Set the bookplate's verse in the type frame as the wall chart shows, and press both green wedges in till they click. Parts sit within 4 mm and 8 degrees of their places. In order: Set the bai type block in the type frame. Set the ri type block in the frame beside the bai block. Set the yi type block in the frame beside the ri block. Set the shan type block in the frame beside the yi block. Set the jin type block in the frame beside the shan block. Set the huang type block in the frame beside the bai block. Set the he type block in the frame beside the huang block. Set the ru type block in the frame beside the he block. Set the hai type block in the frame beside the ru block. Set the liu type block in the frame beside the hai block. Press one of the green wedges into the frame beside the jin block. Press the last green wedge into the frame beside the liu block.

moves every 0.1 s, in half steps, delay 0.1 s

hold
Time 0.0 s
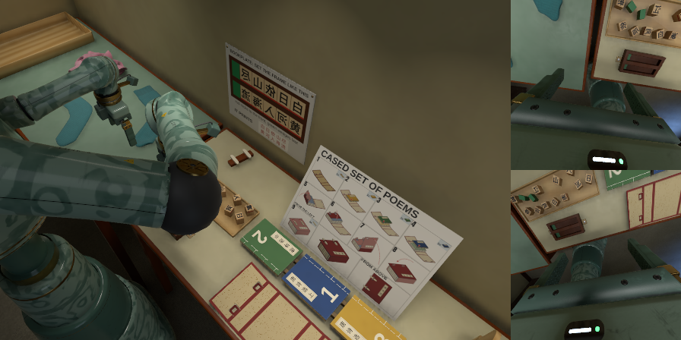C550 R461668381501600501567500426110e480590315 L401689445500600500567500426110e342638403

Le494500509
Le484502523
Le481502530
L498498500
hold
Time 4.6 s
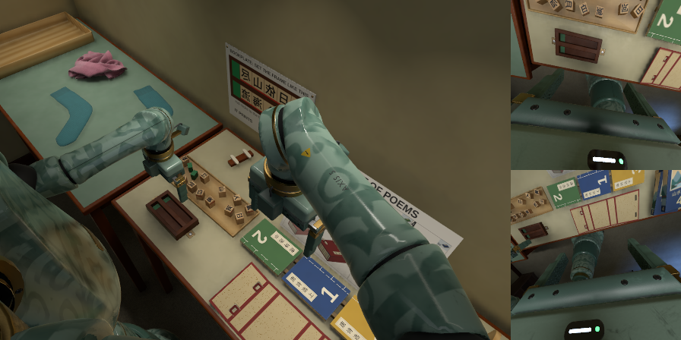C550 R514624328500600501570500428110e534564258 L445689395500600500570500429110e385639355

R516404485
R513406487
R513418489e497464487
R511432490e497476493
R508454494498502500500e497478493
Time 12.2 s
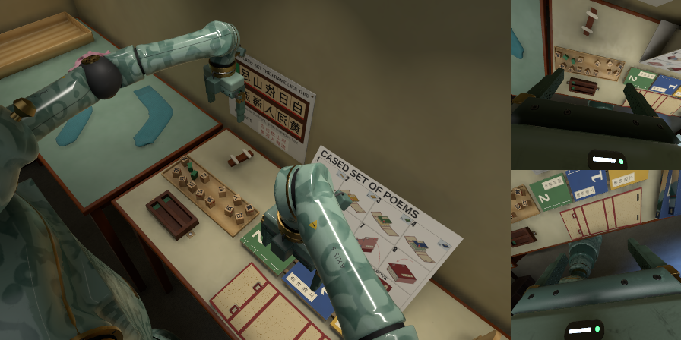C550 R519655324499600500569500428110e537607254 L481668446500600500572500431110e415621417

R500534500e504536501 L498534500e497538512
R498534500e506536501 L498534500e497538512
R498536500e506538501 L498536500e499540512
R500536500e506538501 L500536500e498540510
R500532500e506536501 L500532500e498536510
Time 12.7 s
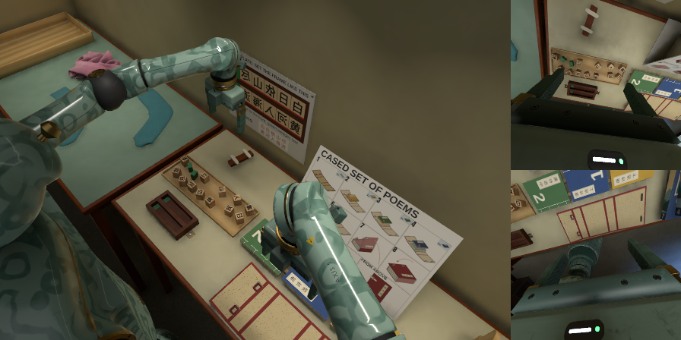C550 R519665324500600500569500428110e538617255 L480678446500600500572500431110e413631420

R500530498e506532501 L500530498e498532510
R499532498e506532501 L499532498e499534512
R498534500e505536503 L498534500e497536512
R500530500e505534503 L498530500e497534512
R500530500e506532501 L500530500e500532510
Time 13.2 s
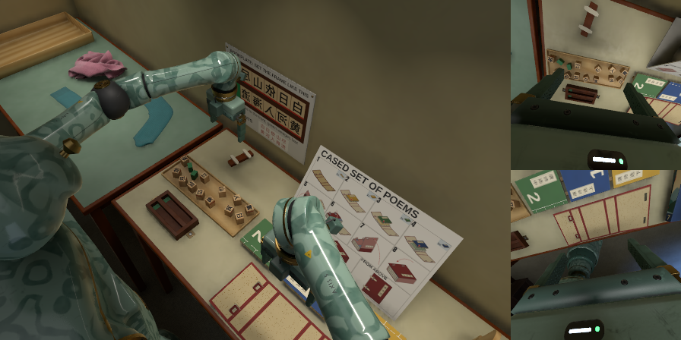C550 R519674324500600500569500428110e540626255 L480687446500600500572500431110e412640422

R498528500e505532503 L500528498e500530510
R498528500e505532503 L499528498e499532512
R500532500e506534501 L498532500e497534512
R500532500e506534501 L498532500e499532512
R499530498e508534502 L500530500e499530512
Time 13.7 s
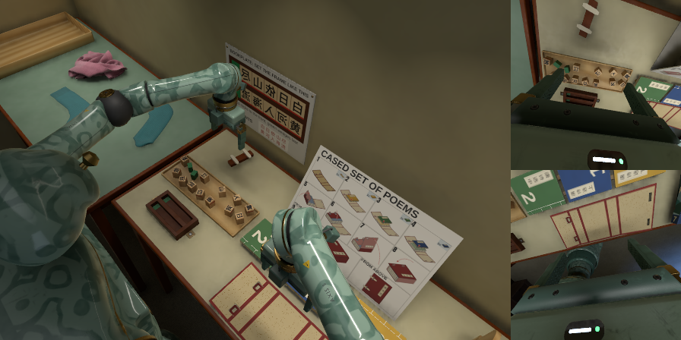C550 R519682324500600500569500428110e541635256 L480695446500600500572500431110e411649425

R499532498e508536502 L500532500e499534514
R500538500e509540504 L498538500e496538516
R500538500e509542504 L498538500e496538516
R498536500e509542504 L499534498e497536514
R499532498e507538504 L499530498e497532514
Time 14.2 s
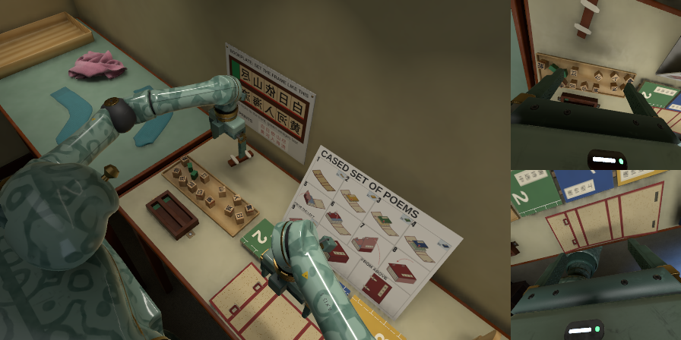C550 R519692324500600500569500428110e543645256 L480705446500600500572500431110e410659429

R499526498e507534504 L499524498e499528514
R498518500e507530504 L498518500e499524514
R498512500e505520503 L498512500e498514510
hold
hold
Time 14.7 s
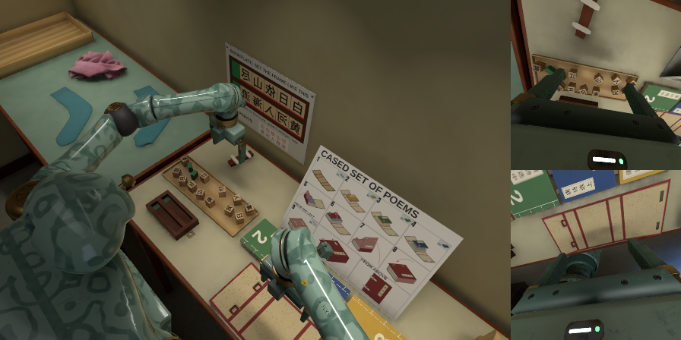C550 R519697324500600500569500428110e545652257 L480709446500600500572500431110e410664432

hold
R500502500500500500500
hold
L500500500500500500460
R499500498 L493504494500506500460
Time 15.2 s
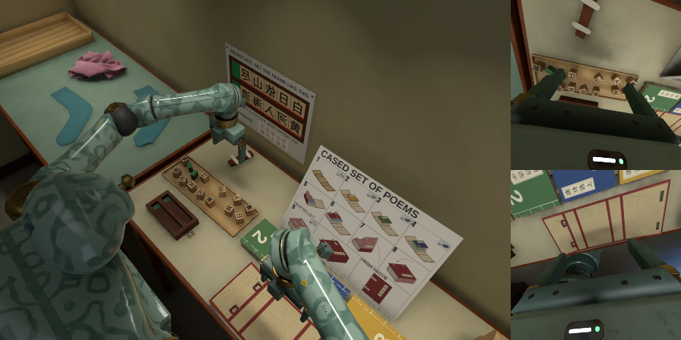C550 R519697324500600500569500428110e545652257 L480709446500600500572500431108e410664432

L484510488500518500460
L469524476500536500460
L452536466500554500466
L437550452498570500500
L427560444498584500500
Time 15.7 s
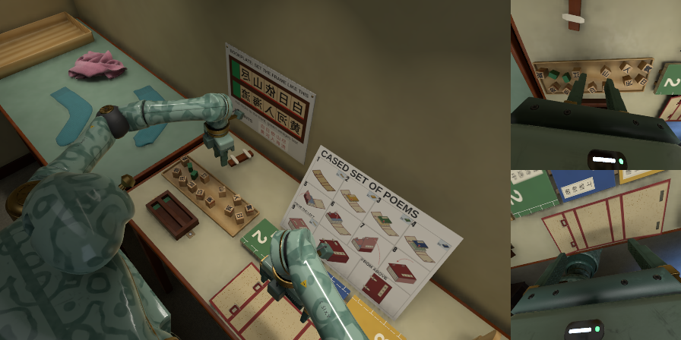C550 R519697324500600500569500428110e545652257 L471717438500600500540500408034e398670434

L425562443498586501500
L433556451500576502500
L453546464500556500500
L471536477498534500500
L485530486498516501500
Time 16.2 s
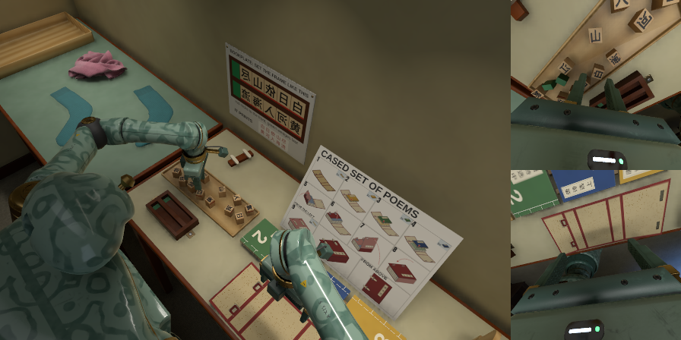C550 R519697324500600500569500428110e545652257 L456731428501600500482500402034e384680434

L493526494500506502500
L499522498
L500516500
L500508500
hold
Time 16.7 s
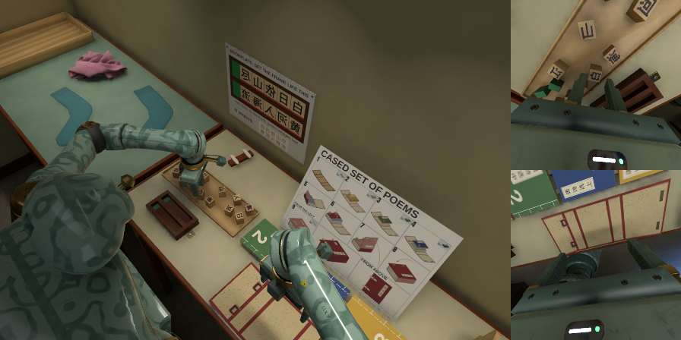C550 R519697324500600500569500428110e545652257 L455736427500600500479500402034e383683433

hold
L498500500
L500506502
L501512504500502500500
L501518502
L500522500
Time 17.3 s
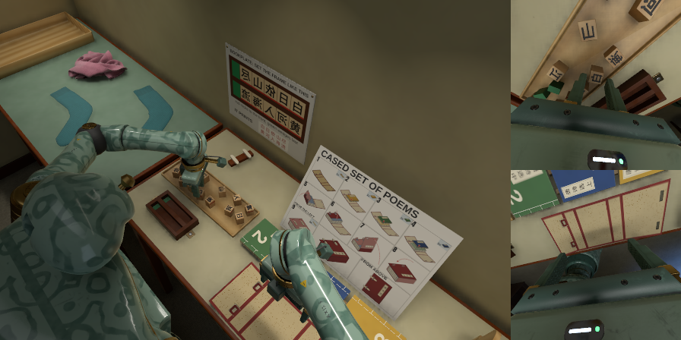C550 R519697324500600500569500428110e545652257 L455738428500600500478500402034e383685433

L500520500
L500512500
hold
hold
L498500500500500500479
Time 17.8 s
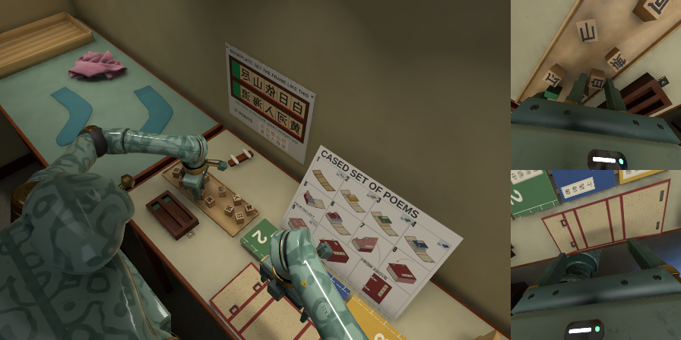C550 R519697324500600500569500428110e545652257 L456741428500600500478500402034e383686432

hold
hold
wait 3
L500488498
L500474498
L500456500
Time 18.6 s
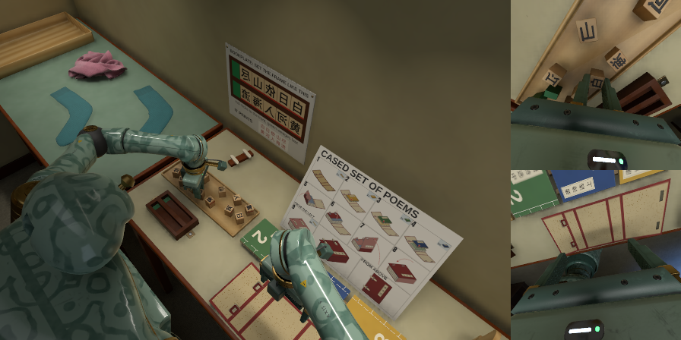C550 R519697324500600500569500428110e545652257 L456740428500600500478500402023e383685433

L499446498
L493444486500508500500
L487452468500520500500
L479466442500538500500
L471480421500552500500
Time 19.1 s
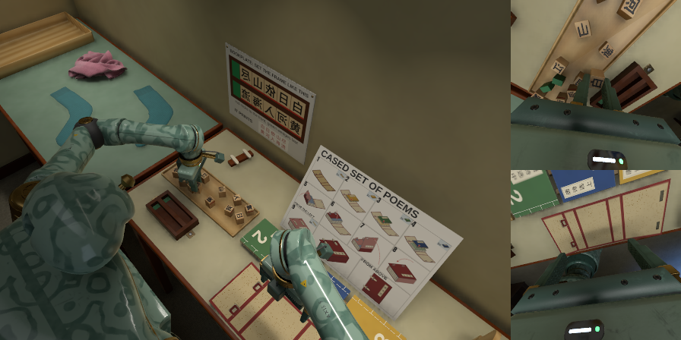C550 R519697324500600500569500428110e545652257 L454727423500600500468500405023e382678434

L467492412498556500500e492510498
L468504417498554501500
L476516437498540501500
L486524462500524500500
L494528482500512500500
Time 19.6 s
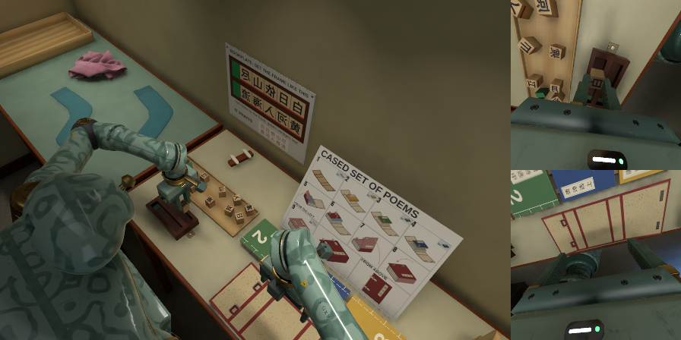C550 R519697324500600500569500428110e545652257 L446728404500600500431500427023e381682434

L497528493
L498522500
L500512500
L500506500
hold
